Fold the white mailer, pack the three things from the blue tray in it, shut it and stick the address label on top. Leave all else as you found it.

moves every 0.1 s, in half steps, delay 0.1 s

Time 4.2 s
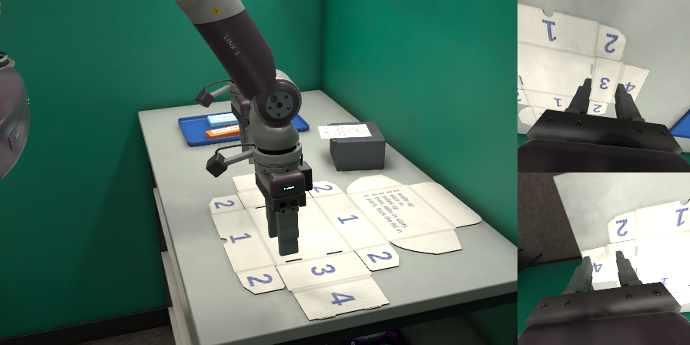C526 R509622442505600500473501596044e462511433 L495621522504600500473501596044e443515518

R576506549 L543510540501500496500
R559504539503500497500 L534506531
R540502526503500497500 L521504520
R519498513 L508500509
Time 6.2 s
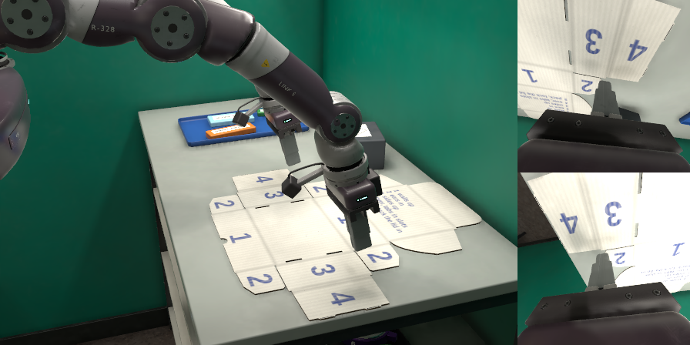C526 R541633453525597506473501596000e470536437 L517633538526596505473502596000e447534525

R541546497505500480500 L532544524505500480500
R518534498501500490500 L513534511
R505524497 L503524503502500494500
R498520499 L497520501501500498500
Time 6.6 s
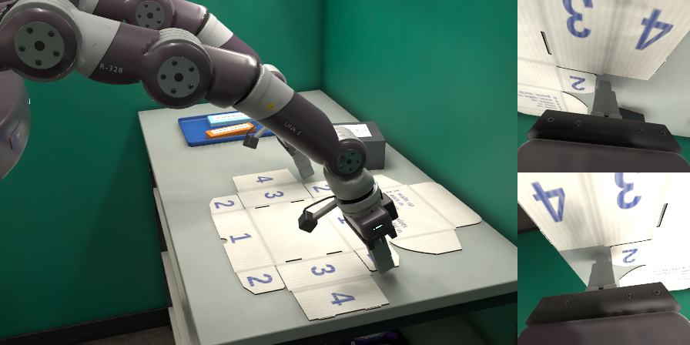C526 R549643453536593507474502596000e471550436 L524642543536593507474503596000e447548527

R489510501499500502500 L490510499499500504500
R478504501499500508500 L478504497499500508500
R457506502496500518500 L458506492496500518500
R435506503495500526500 L438506490495500526500
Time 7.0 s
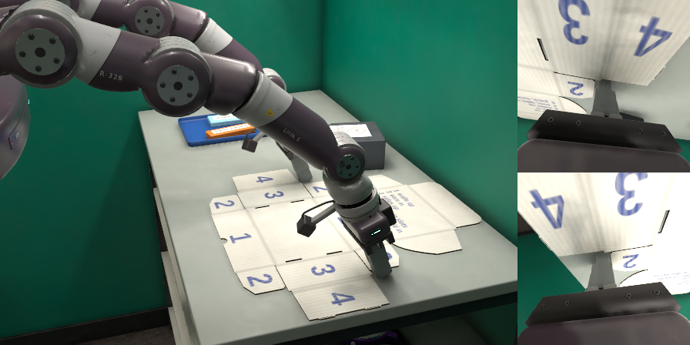C526 R548645453534594507474502596000e470553436 L523644542534594507474502596000e447550527

R419508502494500530500 L422508493494500532500
R411508501494500532500 L415508496494500532500
R408508503494500530500 L411508501494500530500
R410508503495500528500 L411508501494500530500
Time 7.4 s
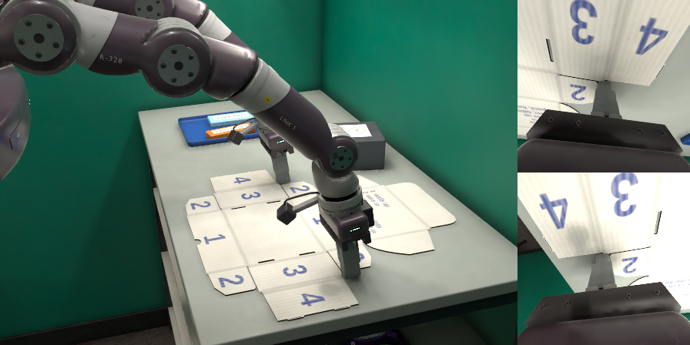C526 R535645453516599503473501596000e470547438 L510645541517599503473501596000e447545528

R415506503495500521500 L413508500494500523500
R419506502497500516500 L420506500497500516500
R434504501 L432506500
R455504502 L451504500
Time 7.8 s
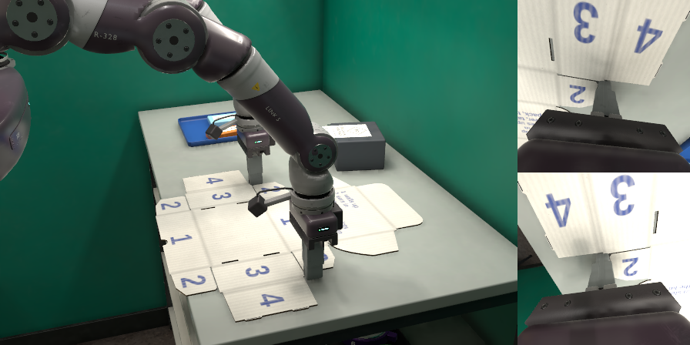C526 R519646453502600500473500596000e469540440 L495645542503600501473500596000e446538530

R472504501 L473504499499500504500
hold
hold
hold
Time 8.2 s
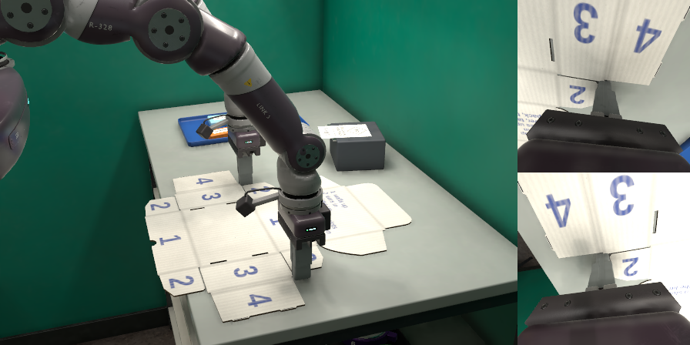C526 R514646454501600500473500596000e468537441 L489645542501600500473500596000e445535531

R494504500499500502500 L499502504
L503496510
R496502501 L510480514
L512464508500500500540
R498502499 L501462484500500500540
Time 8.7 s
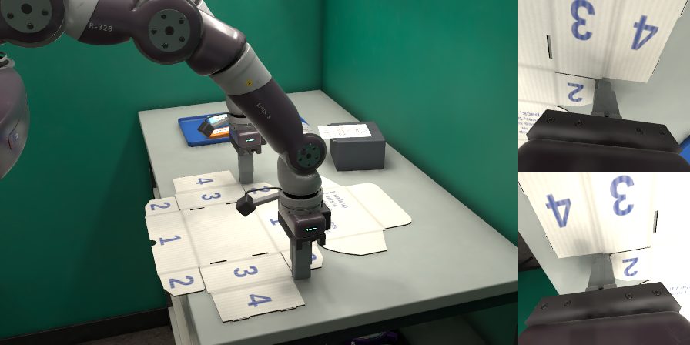C526 R514646454501600500473500596000e468537441 L489645543500600500473500596000e445535532

R500502500 L488470454500500500540
R502500501 L481488426500500500540
R503500499 L480504411500498500535
R504500499 L477510406
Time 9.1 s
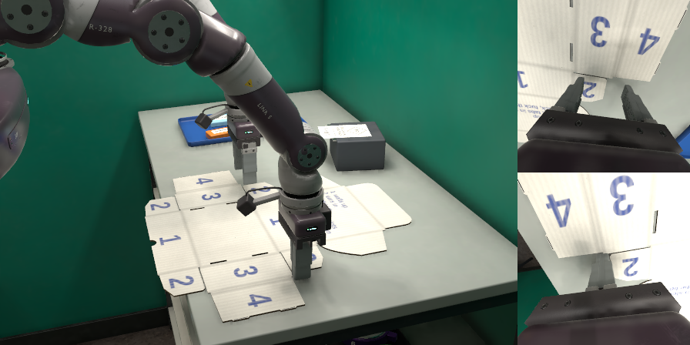C526 R514646454500600500473500596000e468538441 L488639535500600500473500596080e445528526

L475510405
R504498499 L478508415
L482508428
R503498499 L487512458
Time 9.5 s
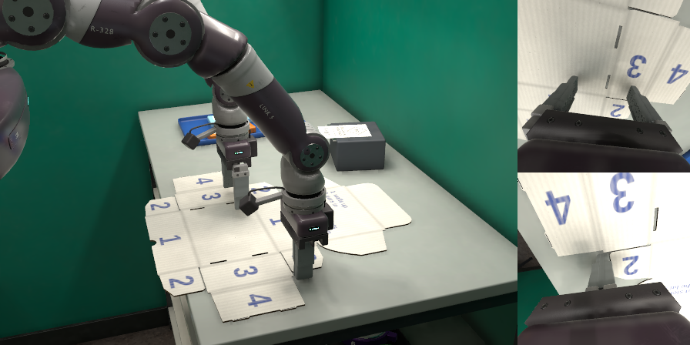C526 R515646454500600500473500596000e469538441 L484641515501600500472500596090e445526514

L494514485
R500496500 L498514499
R502496501 L497514501500500500500
L497514501
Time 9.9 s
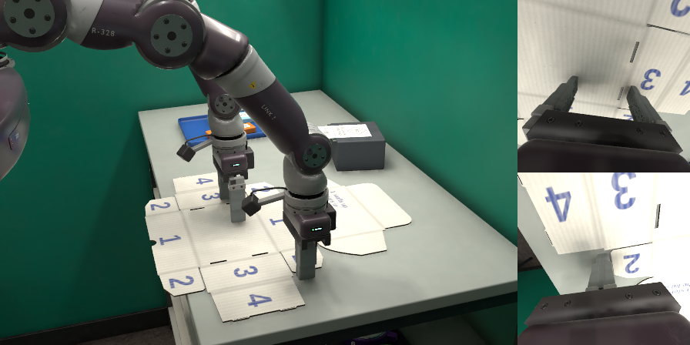C526 R516646453500600500473500596000e469539441 L483644510500600500472500596090e445528510

L498514499
R497502501 L498518499
R498504506 L497520501
R499504510
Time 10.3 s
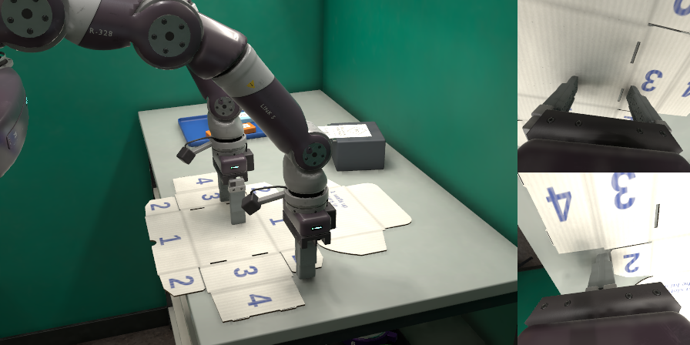C526 R516646454500600500473500596000e469539441 L483645510501600500472500596090e446529510

R497502514
R497502516
R497502516
L498520499
